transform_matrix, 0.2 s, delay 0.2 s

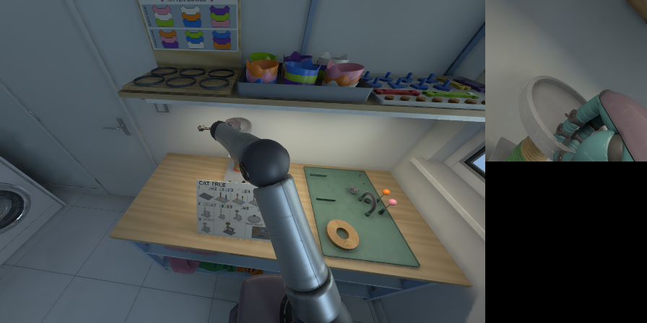R 741 303 374, 42 -6 -91, 90 -10 42, 1, tips 14 38 125, 24 55 126, 3 53 125, -10 43 56, -22 41 51. Base. Camera 25 165 861, 72 8 -69, 11 -99 0
matrix: 0.113 0.902 0.418 0.741 0.993 -0.095 -0.063 0.303 -0.017 0.422 -0.906 0.374; gripper: 0.001; thumb: 0.014 0.038 0.125; index: 0.024 0.055 0.126; middle: 0.003 0.053 0.125; ring: -0.010 0.043 0.056; little: -0.022 0.041 0.051
base: 0.000 0.000 0.000

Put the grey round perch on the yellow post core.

matrix: 0.103 0.920 0.377 0.742 0.994 -0.085 -0.065 0.304 -0.027 0.382 -0.924 0.361; gripper: 0.000; thumb: 0.015 0.071 0.109; index: 0.020 0.034 0.116; middle: 0.005 0.040 0.116; little: -0.021 0.041 0.051
